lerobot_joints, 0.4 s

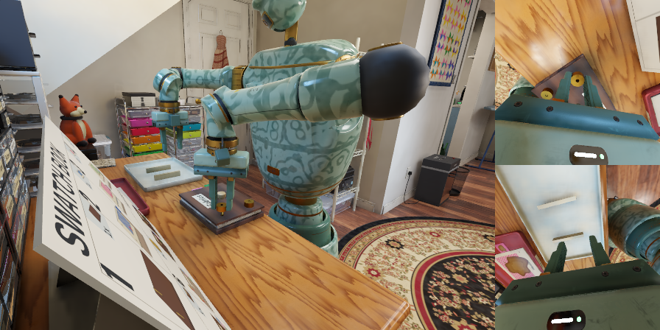R joints 107 64 -98 131 -124 103 -55, 405 -256 109, 0 0 -100, -100 -1 0, 44. L joints 102 38 -101 117 111 -95 154, 448 136 62, 2 0 -100, 71 -71 1, 24. Torso joints 223. Base. Camera 714 567 317, -59 -75 -31, -79 61 2
{"right_j1.pos": 107.1, "right_j2.pos": 63.6, "right_j3.pos": -98.2, "right_j4.pos": 130.9, "right_j5.pos": -124.1, "right_j6.pos": 103.0, "right_j7.pos": -55.4, "right_grip.pos": 40, "left_j1.pos": 102.1, "left_j2.pos": 37.8, "left_j3.pos": -101.2, "left_j4.pos": 117.1, "left_j5.pos": 111.5, "left_j6.pos": -95.2, "left_j7.pos": 154.0, "left_grip.pos": 22, "t1.pos": 223.2, "forward.pos": 0.0, "left.pos": 0.0, "turn_left.pos": 0.0}

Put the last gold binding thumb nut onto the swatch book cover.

{"right_j1.pos": 107.1, "right_j2.pos": 63.7, "right_j3.pos": -98.2, "right_j4.pos": 130.9, "right_j5.pos": -124.1, "right_j6.pos": 103.0, "right_j7.pos": -55.4, "right_grip.pos": 40, "left_j1.pos": 100.7, "left_j2.pos": 37.5, "left_j3.pos": -101.9, "left_j4.pos": 117.0, "left_j5.pos": 109.3, "left_j6.pos": -94.1, "left_j7.pos": 155.4, "left_grip.pos": 0, "t1.pos": 223.2, "forward.pos": 0.0, "left.pos": 0.0, "turn_left.pos": 0.0}
